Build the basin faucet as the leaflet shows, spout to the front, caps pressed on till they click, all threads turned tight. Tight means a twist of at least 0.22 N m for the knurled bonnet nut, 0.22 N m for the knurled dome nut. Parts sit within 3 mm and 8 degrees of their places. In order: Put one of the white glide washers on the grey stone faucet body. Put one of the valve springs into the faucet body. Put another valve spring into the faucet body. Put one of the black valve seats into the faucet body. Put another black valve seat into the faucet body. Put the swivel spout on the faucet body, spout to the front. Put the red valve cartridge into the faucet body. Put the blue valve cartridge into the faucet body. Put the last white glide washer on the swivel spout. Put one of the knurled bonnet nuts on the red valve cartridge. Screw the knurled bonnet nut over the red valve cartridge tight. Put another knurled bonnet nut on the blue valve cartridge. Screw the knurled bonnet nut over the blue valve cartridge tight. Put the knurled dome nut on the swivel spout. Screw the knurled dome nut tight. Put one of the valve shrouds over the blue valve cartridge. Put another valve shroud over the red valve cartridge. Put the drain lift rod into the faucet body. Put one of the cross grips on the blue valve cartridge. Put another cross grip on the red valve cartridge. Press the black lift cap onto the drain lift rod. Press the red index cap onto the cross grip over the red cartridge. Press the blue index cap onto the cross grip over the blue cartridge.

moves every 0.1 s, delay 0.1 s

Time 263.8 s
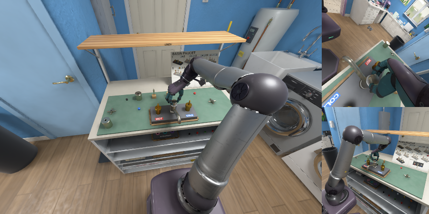C546 R522613368500600500403500476026t515527624i523567625m506568624r490540563l479539556e555540294 E493546

R499499499501573501500t505538483i498483494m499483493r500500497l500500498
R499499500501572501500t505538482m499482492r500500497l500500498
R500499500501570501500t504536484m500483493r500501497l500500498
R500499500501563500500t504534486i498485495m500484494l500501498
R500499500501554500500t503531487i498486495m500485494r500501498
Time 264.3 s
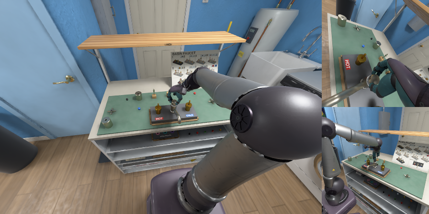C546 R522613369500600499429501571024t515528624i524566624m505568624r490540559l479540553e539532269 E493546

R500499500501546500500t503529489i498487496m500486495r500501499l500501499
R501499500501542500500t502522492i498491497m500489496r500501499l500501499
R501499500500541500500t501516495i498493498m501491497l500501499
R501500500500540500500i498493498m500491497r499501499
R501500500500540500500t501518495i498491498m500490497r499501499
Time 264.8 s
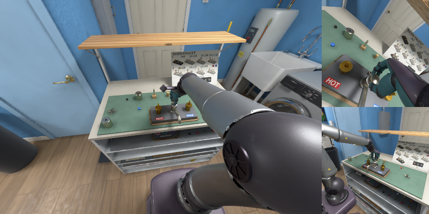C546 R522613369500600499490501600025t515528623i524567625m506569625r490541557l478542551e533532259 E493546

R501500499500542500500t502524492i498488497m500487495r500502499
R501500499500544500500t503532487i498483495m500483493r500501500
R502499500501547499500t504536483i497481493m499480491
R502499500500553499500t503535484e526503549
R502499500500561499500
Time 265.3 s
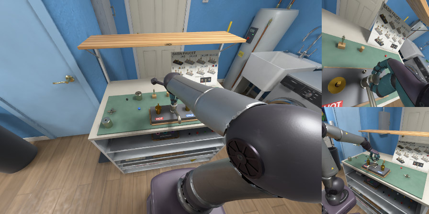C546 R521613369499600499548501588024t515529623i524567625m506569624r490543556l478542551e536532263 E493546

R503499500500568500500t503533485m501481492
R503499499500572499500t502532486i498482494m501482493
R503499498500574499500t501528489i499485495m501485494e502524577
R503499498499574499500t501528489
R502499498499559499500i498486496
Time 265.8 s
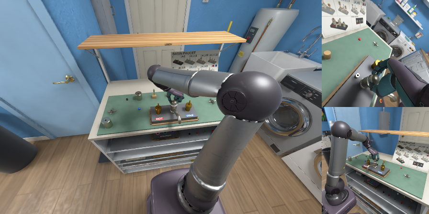C546 R522613369499600501599501514024t516528624i524567625m506569624r490543556l478542551e543537291 E493546

R502499497499536499500t501527490i497488496m499486495
R501499497
Rt501525491i498489497m499487495
hold
hold
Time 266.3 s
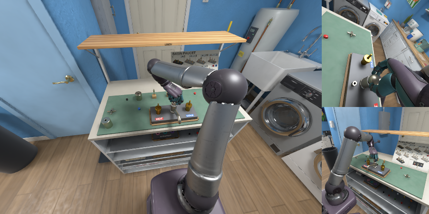C546 R522613369500600501593500462025t516528624i524567625m506569624r490543556l478542551e541542304 E493546

Rt500519494i498491498m500490497
Rt500506499i499497499m500497499
R501499497500498501500t500499500i500501500m500501500
Rt500497500i500503500m500503500
Rt499495500i500505500m500506500
R501500498500494500500t499493500i499507500m500506500r500500503l500499501
R501500499500475500500t499495500i499505500m500501500r500499504l501498505
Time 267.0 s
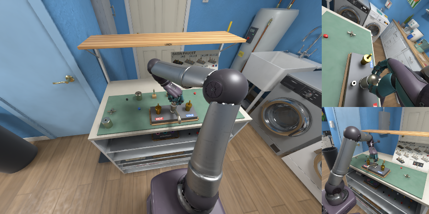C546 R522613369500600500593500463033t516523624i525570625m506572625r490543556l478542551e541542304 E493546

R500500499500453500500t499498500i499501500r500498507l500498504
R500499499500437500500l501499506
R500498498500430500500t500501500m500500501r500500503
R500499498500427499500r500500502l501500504
R500499498501428499500r500500502l500500502
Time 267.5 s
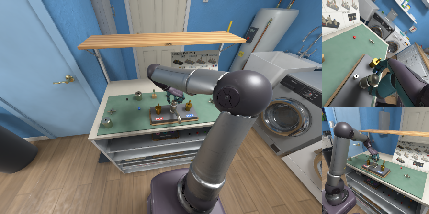C546 R522613369499600500597501523039t515519624i523574625m506573625r490541563l479539558e542536289 E493546

R500499498501434499500
R500499498501442500500r500499501
R500499499501449500500
R501498499502454501500
R502498500502457501500
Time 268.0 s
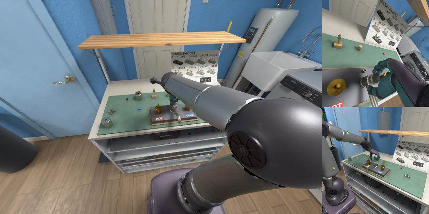C546 R521614369500600498542502591039t515520624i523574625m506574626r490540566l478539560e535532263 E493546

R502497500502459501500
R502498501502460501500
R502498501502459500500
R502499500501458500500
R501499500501457500500
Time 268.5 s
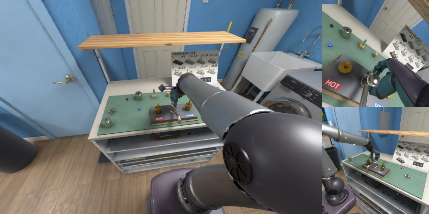C546 R522613368500600499484501599039t515520624i523574625m506574626r490540566l478539560e533532259 E493546

R501499500501450501500
R501499500501442501500
R502499500501434501500
R502499500500429501500e540511559
R501499500500427501500
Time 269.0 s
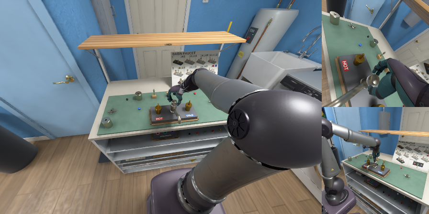C546 R522613369501600500422501563039t515520624i523574625m506574626r490540566l478539560e540532271 E493546

R502500499500426501500
R502500499500426500500
R502500499499427500500
R502500500499443500500
R502500500499466500500
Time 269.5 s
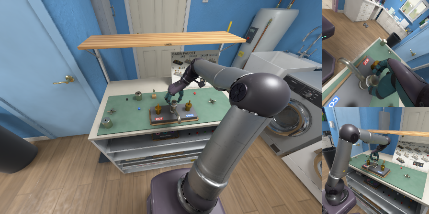C546 R522613368500600501406500465039t515520624i523574625m506574626r490540566l478539560e554541296 E493546

hold
hold
hold
hold
hold
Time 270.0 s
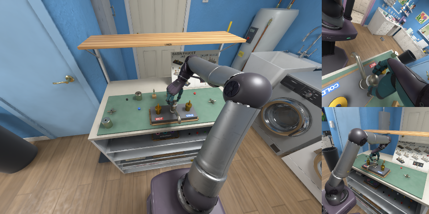C546 R522613369499600500421500439039t515520624i523574625m506574626r490540566l478539560e556545303 E493546

Rt500502500i500499500m501497499
R500499499500501499500t500510500i500490500m501494499
Rm500495500
R500499499500502500500t500504500i500496500m500496500
Rt500498500i500501500m500496500
R501500499500505500500t500509498i499496499m500497499
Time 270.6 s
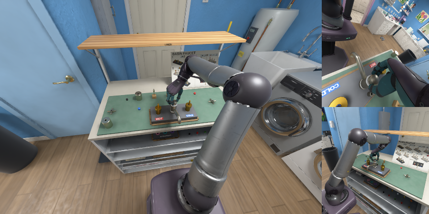C546 R522613369500600500420500440029t515524625i524567625m506569625r490540566l478539560e556544303 E493546

R500500498500524500500t502526492i498487497m499490496r500500498l500500498
R500500498500546500500t503534488i498484495m499486494r500500497l501500497
R500499498500563500500t503531489r500500497
R499499499500570500500t504532488i498485495r500500497l501501497
R499499499501573500500t505534487i498484495m499485494r500500497
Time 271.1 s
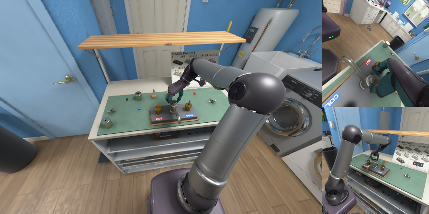C546 R522613368500600500403500476025t514526624i523566625m506567625r490540563l479539557e554540294 E493546

R500499499501573500500t506535486m499484494r500500497l500500498
R500499499501573500500m500485494r500500497l500500498
R500499500501570500500t505530489i498486496m500487495l500500498
R500499499501562500500t504527490i498487496r500501498l500501498
R501499499501553500500t504525492m500488496r500501498l500501498
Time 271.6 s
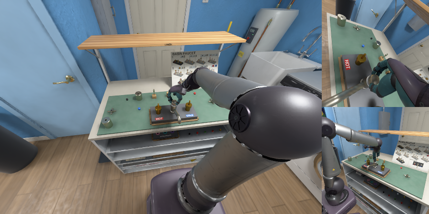C546 R522613369500600499430501571025t514527624i524566625m506568625r490540559l479540553e539532269 E493546

R501500499501546500500t504523492i498488496m500489496
R501500499501543500500t504522493r500501499
R500500499500541499500t504521494i498488497l500501499
R500500499500540499500t504523493r499501499
R500500499500539499500t504524492i498486496m499487495r499501499
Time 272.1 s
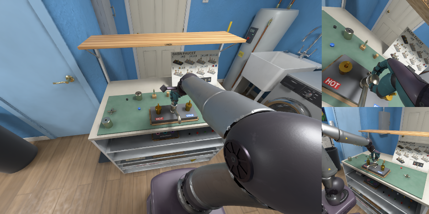C546 R522614369499600500491500600025t515527624i524567625m506568625r490541557l478541551e533532259 E493546

R500500499500541499500
R501500499500545499500
R501499499500548499500t503525492i498485495m500486495r500501500
R501499499500554499500
R501499500500562499500e523508567
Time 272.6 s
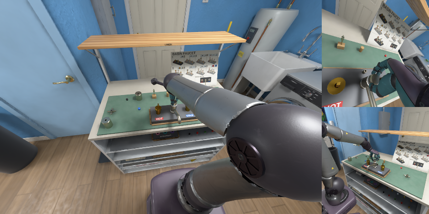C546 R522614369499600500549501587025t516528624i524567625m506568625r490542556l478542551e536532263 E493546

R502499500500569499500
R502499500499573499500t502524492
R502499499499574499500
R501500498498573499500i497486496m500488496e496526569
R501499498499556499500
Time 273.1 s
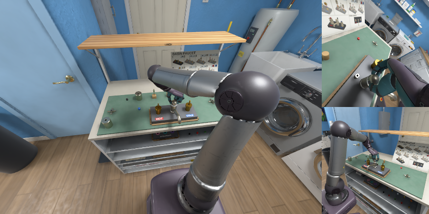C546 R522613369498600501599501511025t516527624i525566625m506568625r490543556l478542551e541537291 E493546

R501499498499533499500
hold
Rt502524492
Rt502523492i498487496m499489496
R500499498500500500500
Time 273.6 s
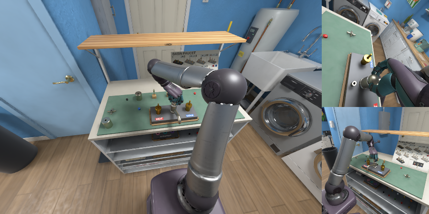C546 R522614369500600500593500462025t516527624i524567625m506568625r490543556l478542551e540542303 E493546

hold
Rt501523492
Rt500515496i498491498m500493498
Rt500504499i499498499m500498499
R501499498500498501500t500499500i500502500m500501500
Rt500497500i500503500m500504500
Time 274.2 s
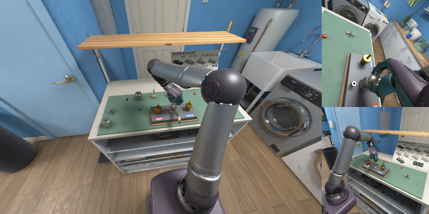C546 R522614369500600500592500461027t517525624i524568625m506568625r490543556l478542551e540542304 E493546

R501500499500497500500t499494500i500506500m500507500r500500501l500500501
Rt498494500r500497503l501498503
R500500500500491500500t498496500m500502500r500498506l501497504
R500500500500471501500t499499500r500500504l500499503
R500499499500450501500t499501500i499500500r500500503l500499502e507483460
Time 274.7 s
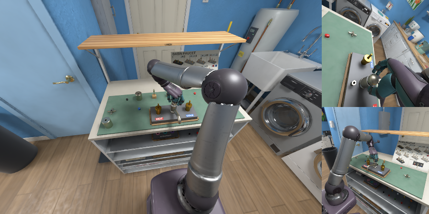C546 R522614369500600500595500468040t515519624i524574625m506574625r490540560l479540554e540542303 E493546

R501498498501435500500r500500502l500500502
R500498498501429499500r500500502
R500499498501427499500r500500502l501500502
R500499498501429499500r500500502
R500499498501436499500r500500502l500500502
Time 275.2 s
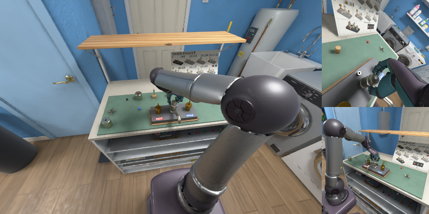C546 R522614369499600499584501555039t515519624i523574625m506574625r490541564l479539557e541534281 E493546

R500499498501444500500l500500502
R501499499501450500500r500499501
R502498500502455500500
R502498500502458501500
R502497500502460501500
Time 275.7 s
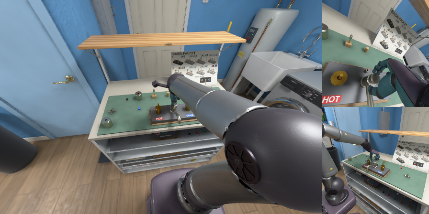C546 R521614368500600498522501598039t515520624i523574625m506574625r490540566l478539559e534532260 E493546

R502498500501460501500
R502498501501459500500
R502499501501458500500
R501499500501457501500
R501499500501450501500
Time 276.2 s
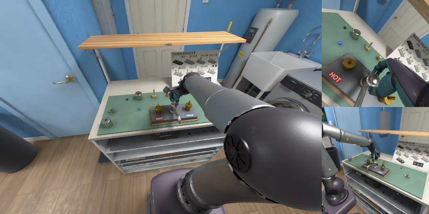C546 R522614368501600499465501594039t515520624i523574625m506574625r490540566l478539559e534532261 E493546

R501499500501441501500
R502499500501433501500
R502499500501429501500
R502499499500427501500e541518563
R502500499500427501500
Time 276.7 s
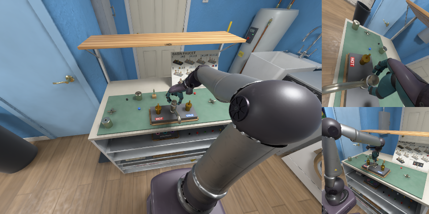C546 R522613369500600500406500534039t515520624i523574625m506574625r490540566l478539559e543533277 E493546

R502500499499427500500
R503500500500428500500
R502500500499445500500
R502500500499468500500
hold
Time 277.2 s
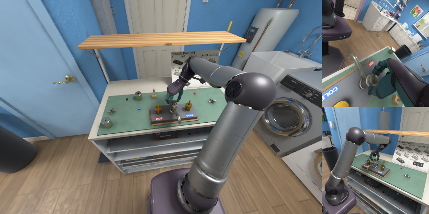C546 R522613368499600501417500444039t515520624i523574625m506574625r490540566l478539559e555543300 E493546

hold
R500500499500499499500
R500500499
hold
Rt500505500i500495500m500495500
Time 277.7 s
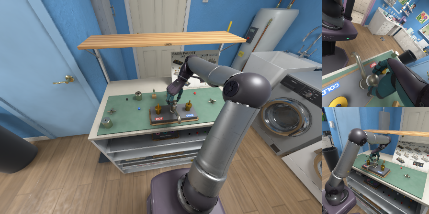C546 R522613369500600500421500439039t515520624i523574625m506574625r490540566l478539559e556545304 E493546

R500499499500501500500
Rt500505500i500495500m500495500
Rt500501500i500495500m500495500
R501499499500501500500t500499500i500495500m500495500
R501500499500502500500t501515497i499494499m500494498l501500499
R501500499500511500500t503532489i498488496m500488494r500500497l500500497
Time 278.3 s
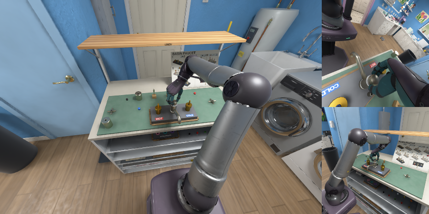C546 R522613368500600500420500440029t515522625i524567626m506567626r490540566l478539559e556544303 E493546

R501500499500531500500t505542482i498482493m499482491l501500497
R500499498500552500500t504536485i498483494m499483493r500500497
R499499498501566500500t503529489i498486495m500485494r500500497l501501498
R499499499501571500500t502524493i498489497m500487496l500500498
R499499499501573500500t502524492m500487495r500500497l500500498
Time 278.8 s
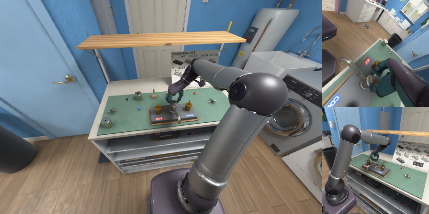C546 R522614368500600500402500482025t515527624i524566625m506567625r490540562l479540556e553539292 E493546

R500499499501572501500t503525492r500501497l500500498
R500499499501571501500
R500499499501567500500t503523493m500488496r500501498l500501498
R500499499501558500500t503522493i498489497r500501498l500501498
R501499499501550500500
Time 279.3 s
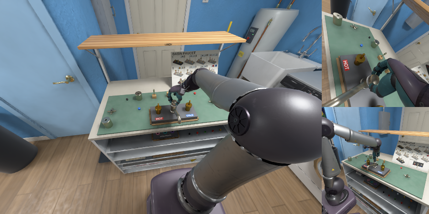C546 R522614369500600499433501574025t515526624i524566625m506568625r490541558l479540553e538532268 E493546

R501500499501544500500r500501499l500501499
R500500499500541500500
R500500499500540500500t503523493i498487496m499486495r499501499
R500500499500539499500
R500500499500539499500t503524492r499501499
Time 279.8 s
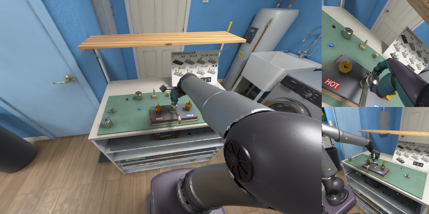C546 R522614369499600500492500600025t515527624i524567625m506568625r490542556l478542551e533532259 E493546

R501500499500542499500
R501500499500545499500
R501499499500548499500
R501499499500555499500
R501499499500563499500e522508567
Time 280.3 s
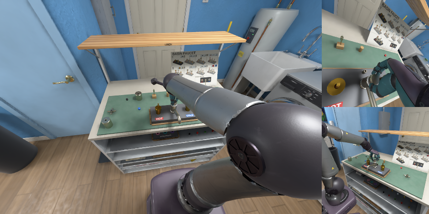C546 R522614369499600500550501587025t516527624i524567625m506568625r489543556l478542551e536532264 E493546

R501499499500570499500
R501499499499573499500
R501499499499573499500
R501500498499571499500
R501499498499554499500e495520547
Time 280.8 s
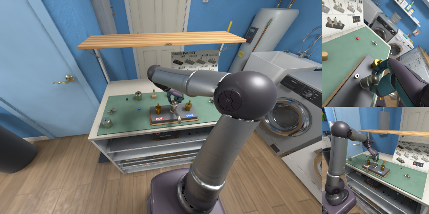C546 R522614369499600501600501509025t516527624i524567625m506568625r489543556l478542551e541537292 E493546

R501499498499532499500t500525492m500486494
hold
hold
Rt500524492m500487495
hold
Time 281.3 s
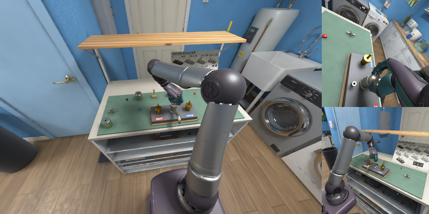C546 R522614369501600500592500461025t516526624i524567625m506567625r489543556l478542551e540542303 E493546

Rt500515496i499493498m499492497
R500499498500498501500t500503500i500499500m499499500
Rt500498500i500502500m500502500
Rt500497500i500504500m500504500
R500500499500498500500t499494500i500506500m500506500r500499501l500499501
R501500500500498500500i500506500r501497503l500500503
